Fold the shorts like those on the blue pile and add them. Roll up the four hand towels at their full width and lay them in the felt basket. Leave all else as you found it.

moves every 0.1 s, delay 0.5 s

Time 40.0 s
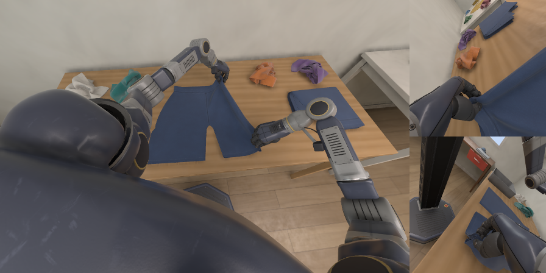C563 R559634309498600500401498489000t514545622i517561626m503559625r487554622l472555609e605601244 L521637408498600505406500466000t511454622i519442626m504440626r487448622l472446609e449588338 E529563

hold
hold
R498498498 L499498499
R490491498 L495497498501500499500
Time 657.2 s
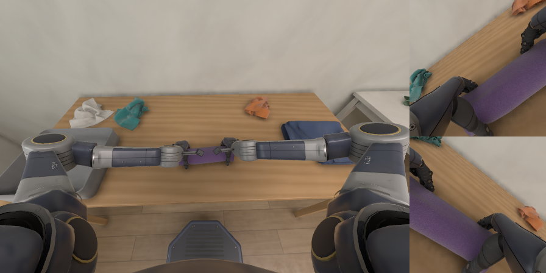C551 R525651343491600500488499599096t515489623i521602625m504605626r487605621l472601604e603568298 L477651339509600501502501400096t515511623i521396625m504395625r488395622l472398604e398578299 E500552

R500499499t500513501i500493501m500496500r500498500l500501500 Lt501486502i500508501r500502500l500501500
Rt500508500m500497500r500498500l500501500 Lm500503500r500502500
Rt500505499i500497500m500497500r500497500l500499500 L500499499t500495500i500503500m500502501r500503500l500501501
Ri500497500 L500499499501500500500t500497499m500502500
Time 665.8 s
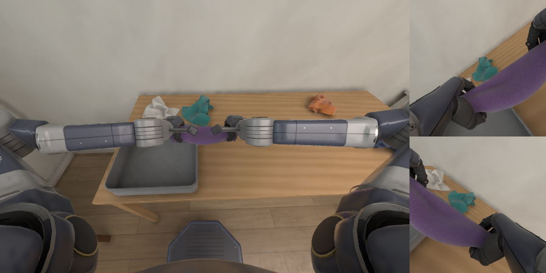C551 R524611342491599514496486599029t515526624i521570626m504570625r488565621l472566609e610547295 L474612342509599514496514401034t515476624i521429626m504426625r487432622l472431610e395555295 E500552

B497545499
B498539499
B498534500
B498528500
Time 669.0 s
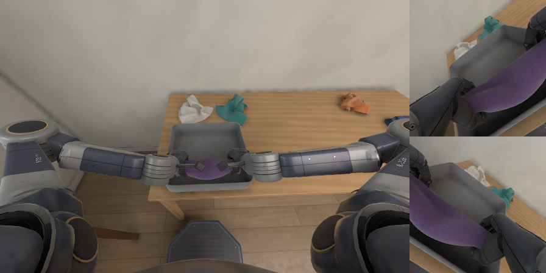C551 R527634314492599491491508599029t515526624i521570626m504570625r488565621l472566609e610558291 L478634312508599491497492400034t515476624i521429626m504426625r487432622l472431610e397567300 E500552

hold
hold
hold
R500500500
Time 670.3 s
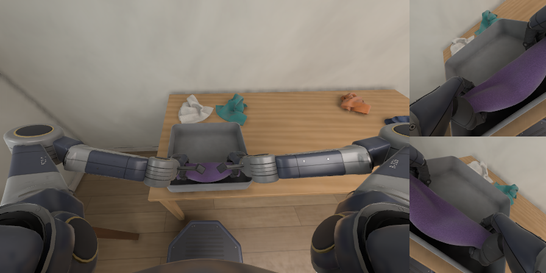C551 R527637313492599489491510599029t515526624i521570626m504570625r488565621l472566609e610561291 L479637311508599489497489401034t515476624i521429626m504426625r487432622l472431610e397570300 E500552

R499509506 L500509506e500503501
R499509506501500500500 L500509506501500500500e501501502
R500509505502500500500 L499509505501500500500
R500509504 L499509504502500500500
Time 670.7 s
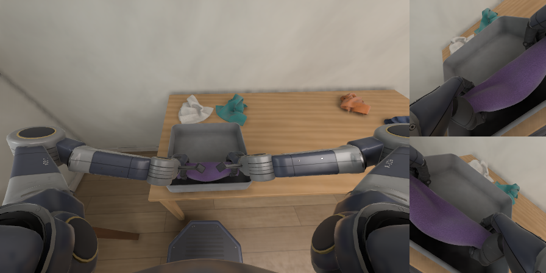C551 R527641316492599489491510599029t515526624i521570626m504570625r488565621l472566609e609563292 L478641314508599489497489401034t515476624i521429626m504426625r487432622l472431610e397571299 E500552

R500510503501500500500 L500509503
R500509503501500500500 L500509503
R500505502 L500506501501500500500
hold
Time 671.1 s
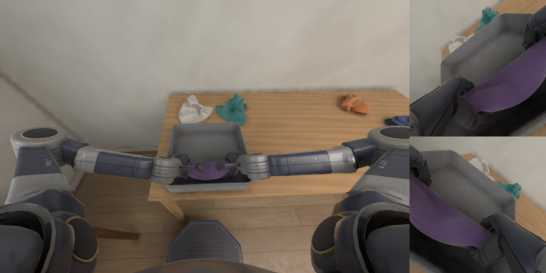C551 R527644319492599490491509599029t515526624i521570626m504570625r488565621l472566609e608566293 L478644317508599491497491400034t515476624i521429626m504426625r487432622l472431610e397572300 E500552

hold
hold
R500499498501500500500e499499501
R500499498502500500500t500498501i500501500m500501500r500502500l500503500 L500499498501500500500t500501500i500499500r500498500l500498500
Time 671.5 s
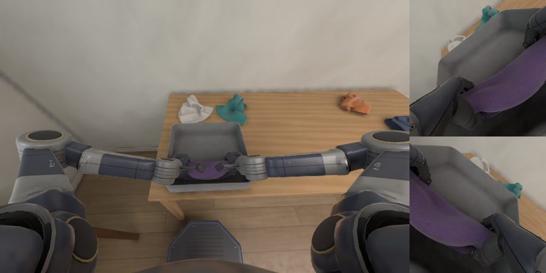C551 R527649321492599492491507599029t515526624i521570626m504570625r488565621l472566609e608569293 L478649319508599492497493400034t515476624i521429626m504426625r487432622l472431610e397575299 E500552

R500500498t500494501i500504500m500504500r500508500l500509500 L500499498502500500500t500504500i500496500m500499501r500494500l500493500
R499500497501501501500m500503500r500509500l500509500 L500500498t500506500i500495500r500492500l500491500
Rt500491500i500508500m500507500r500512500l500512500 L500500498t500508500i500493500m500496500r500490500l500490500
R500499498501500500500t500497500i500502500m500501500r500504500l500504500 L500499497501500500500t500504500i500497500m500498500r500495500l500495499
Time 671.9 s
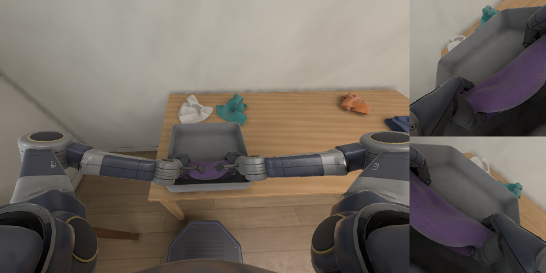C551 R527649321492599492491507599029t515526624i521570626m504570625r488565621l472566609e608569293 L478649319508599493497493400034t515476624i521429626m504426625r487432622l472431610e397575299 E500552

Rt500492500i500508500m500508500r500508500l500508500 Lt500507500i500494500m500494500r500493500l500494499
R500500498t500498500i500502500m500502500r500502500l500502500 L501500498t500503500i500497500m500497500r500497500l500497500
R500500498t500492500i500508500m500508500r500508500l500508500 L501500498t500507500i500493500m500493500r500493500l501496500
R500499498501500500500t500498500i500501500m500502500r500502500l500502500 Lt500503500i500497500m500497500r500497500l500497500
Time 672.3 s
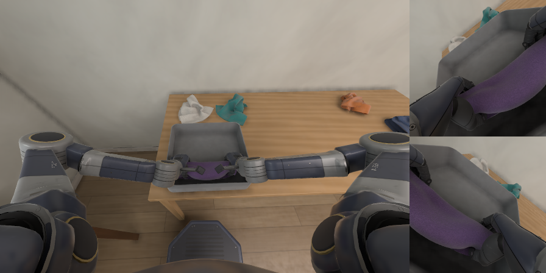C551 R527649320491599494491505599036t515522625i521573626m504573626r488571622l472574609e608570292 L478649319508600495497495400039t515480624i521426626m504425625r487427622l472425610e398576299 E500552

R500499498t500492500i500508500m500508500r500508500l500507499 L500499498501500500500t500507500i500493500m500493500r500493500l500493500
Rt500497500i500502500m500503500r500503500l500502500 L500499497t500503500i500497500m500497500r500497500l500496500
R500500498t500492500i500508500m500508500r500508500l500507499 Lt500507500i500493500m500493500r500493500l501496500
R500500497t500496500i500503500m500503500r500503500l501500500 L499500498t500503500i500497500m500497500r500497500
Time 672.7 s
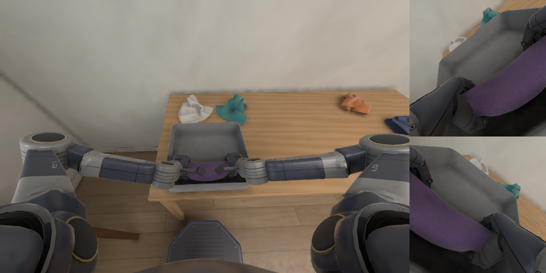C551 R527649320491600495491504600050t515515625i521580626m504580626r487580622l472582609e608571292 L478649318508600496497496400052t515487624i521420626m504420625r487419622l472417609e398576299 E500552

Rt500492500i500508500m500507500r500507500l501505498 Lt500507500i500494500m500493500r500494500l500495498
R500499498501500500500i500505500l500504498 L500499498t500504500m500497500
R499499498t500493500i500507500m500507500r500507500l500506498 Lt500507500i500494500m500494500r500494500l499493497
Rt500495500i500505500m500505500r500505500 L500500498t500504500l499496498
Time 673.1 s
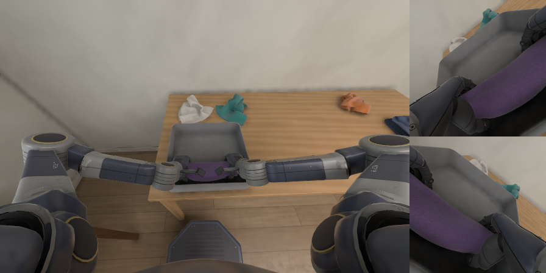C551 R527649320491600496491503600062t515509625i521586626m504586626r487586622l472588609e608571291 L479649318508600496497497400064t515492624i521414626m504414625r487413622l472411609e398577299 E500552

R500500498t500494500i500506500m500506500r500506500l500504499 L500500498501500499500t500506500i500494500m500493500r500494499l500495498
R500499497l500504498 L500498498m500496500l500497499
R500494498r500503500 L500494498t500503500m500496500r500496500l500497499
R500488499 L500489499e502492503
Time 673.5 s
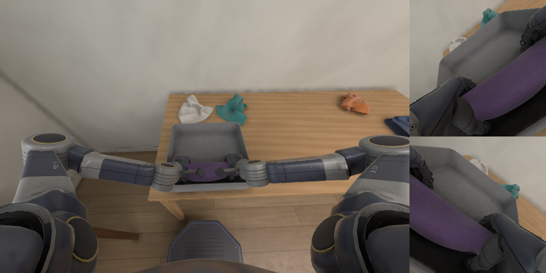C551 R527649319491600496491503600076t515501625i521593626m504592626r487593622l473593608e608572291 L478649317508600496497497400076t515499624i521408626m504408625r487407622l473407608e398577299 E500552

R500485500501500500500 L500485500
R500484500e500488502 L500484500501500500500
R500484499501500500500e499488502 L500484499
R499484500501500500500e502489501 L500484499501500500500
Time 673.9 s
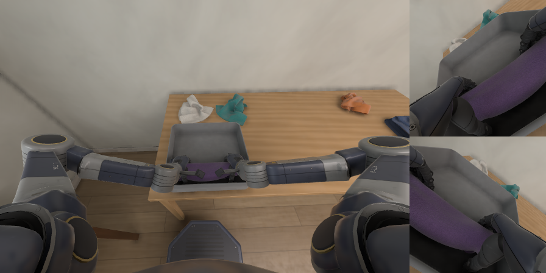C551 R527649319491600497491503600090t515494625i521600626m504599626r487599622l473597606e608572291 L479649317509600497497497400089t515505624i521401626m504401626r487401621l472401605e397577298 E500552

R500480500501500500500e501487500 L500480500
R500476500e502484500 L500476500501499501500
R500474500501500500500e502480500 L500474501
R500474501 L500474501501500500500
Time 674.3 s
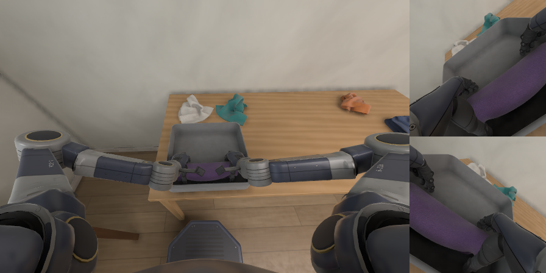C551 R527643319491600497491502600091t515494625i521600626m504599626r487600622l473598605e609568291 L478643317509600498498498400091t515506624i521400626m504400626r487399622l472400605e397574299 E500552

R500473501501500500500 L499474501
R499475501 L500476500501500500500
R499485500 L500485500e498491501
R500495500 Le499494501
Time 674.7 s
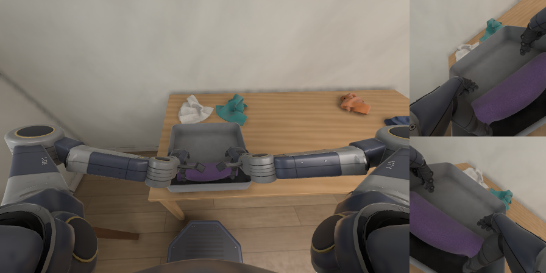C551 R527635319491600499491501600091t515494625i521600626m504599626r487600622l473599605e610562291 L479634317509600499498500400091t515506624i521400626m504400626r487399622l472400605e397570300 E500552

hold
hold
L500499499
B505495494
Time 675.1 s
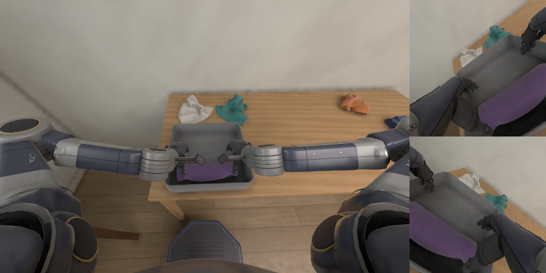C551 R527623320491600500491499600091t515494625i521600626m504599626r487600622l473599605e610554291 L478623318508600501498501400091t515506624i521400626m504400626r487399622l472400605e396564300 E500552

B514486484
B524476473
R505502503500500501500 B532468464
B538461457
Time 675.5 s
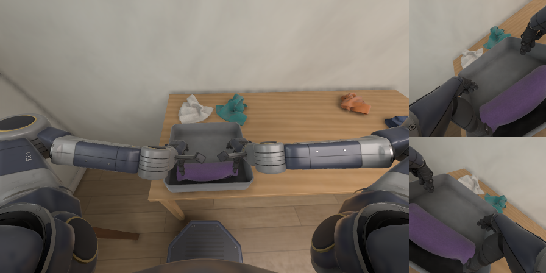C551 R527622320491600500491499600091t515494625i521600626m504599626r487600622l473599605e611553290 L478622318508600501498501400091t515506624i521400626m504400626r487399622l472400605e396563300 E500552

B541457453
B541457452
B540459454
B536463458
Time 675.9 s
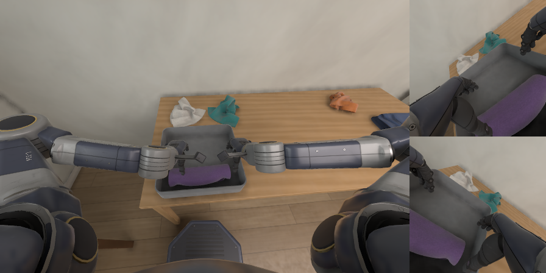C551 R528622321492600500491499600091t515494625i521600626m504599626r487600622l473599605e610553291 L479622319509600501498501400091t515506624i521400626m504400626r487399622l472400605e395563299 E500552

B530469465
B522477474
B513487484
hold
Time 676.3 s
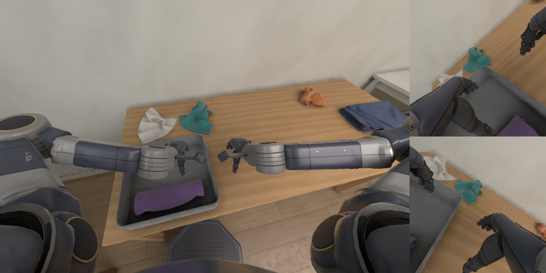C551 R527622320491600500491499600091t515494625i521600626m504599626r487600622l473599605e607553289 L478622318508600501498501400091t515506624i521400626m504400626r487399622l472400605e392563296 E500552

hold
hold
hold
hold
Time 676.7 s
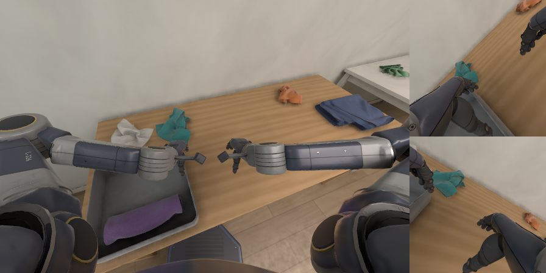C551 R526622319491600500491499600091t515494625i521600626m504599626r487600622l473599605e608553289 L478622317508600500498501400091t515506624i521400626m504400626r487399622l472400605e394562298 E500552

hold
hold
hold
hold
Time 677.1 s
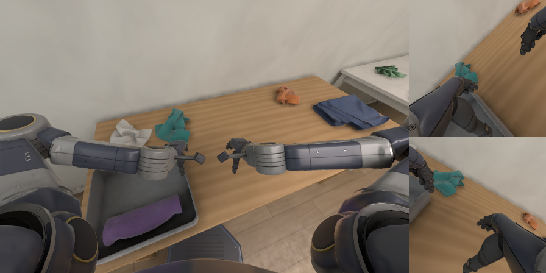C551 R527622320491600501491499600091t515494625i521600626m504599626r487600622l473599605e611553291 L479622318509600501498501400091t515506624i521400626m504400626r487399622l472400605e397563301 E500552

hold
R490498510500501500500t500505500i500495500m500494500r500494500l500495502 L489498513501505501500t500493500i500506500m500506500r500506500l500505502
R480497520500502500500t500510500i500490500m500490500r500489500 L478497527502510502500t500488500i500511500m500511500r500511500l501510504
R475496522501502499500i500490499l500495502 L471497532502512503500t500488500m500512500r500511500e471479466
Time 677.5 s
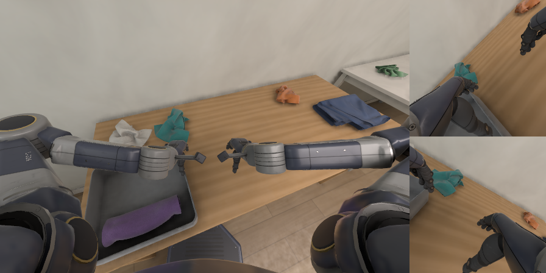C551 R527622320491600500491499600091t515494625i521600626m504599626r487600622l473599605e610553290 L478622318508600501498501400091t515506624i521400626m504400626r487399622l472400605e396563300 E500552

R475496522501502499500t500502500i500501500m500501500r500497500l499500500 L471496531502512503500t500499500i500498500m501500500r500505500l500503502e478478470
R477496522501502500500t500499499i500501499m500498499r500499500l499501500 L473496530502512503500t500493500i500502500m500502500r500504500l500503501e483480474
R478496523501502500500t500501500i500499500m500499500 L474496530503512502500t500499500i500499500e488483477
R478496523501503500500t500509500i500492500m500495500 L474496531503512502500t500491500i500505500m500505500e492482482
